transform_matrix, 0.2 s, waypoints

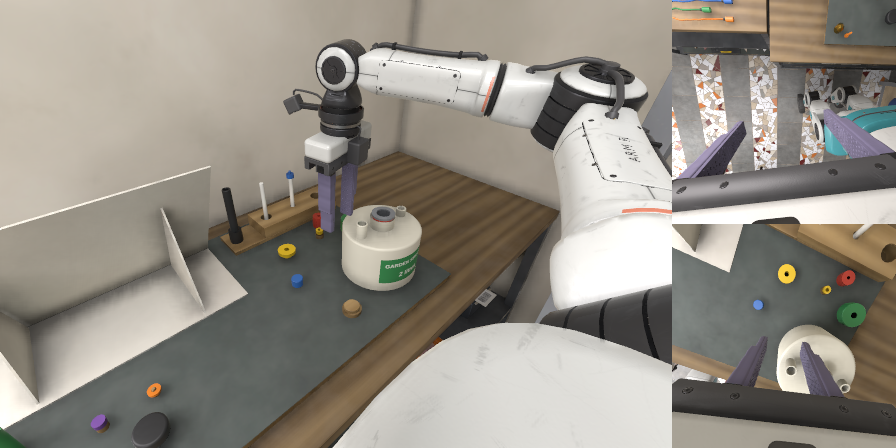R 440 -470 163, 4 -1 -100, 8 -100 1, 54. L 230 340 371, 0 0 -100, 0 -100 0, 128. Base. Head -51 35. Camera 125 -69 502, 51 -64 -57, -78 -62 0
right matrix: 0.996 0.082 0.036 0.440 0.082 -0.997 -0.006 -0.470 0.035 0.009 -0.999 0.163; gripper: 0.054
left matrix: 1.000 0.002 0.001 0.230 0.002 -1.000 0.000 0.340 0.001 0.000 -1.000 0.371; gripper: 0.128
base: 0.000 0.000 0.000
head: -0.899 0.611

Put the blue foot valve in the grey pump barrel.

right matrix: 0.985 0.169 0.024 0.461 0.169 -0.986 -0.002 -0.437 0.023 0.006 -1.000 0.129; gripper: 0.051
left matrix: 1.000 0.002 0.001 0.230 0.002 -1.000 -0.001 0.340 0.001 0.001 -1.000 0.371
